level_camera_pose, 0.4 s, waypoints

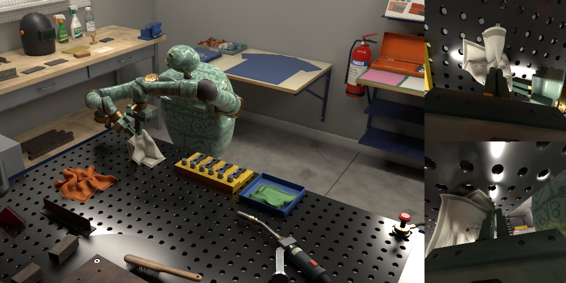R -341 955 1845, 68 72 -12, 18 -1 98, 7. L -320 887 1766, -9 100 1, -83 -9 56, 2. Base. Camera 1026, 0 47 88, 100 -1 0
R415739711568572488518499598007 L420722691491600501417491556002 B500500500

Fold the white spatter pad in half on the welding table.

R410735714562576482528500596006 L417726693487599505418487556000
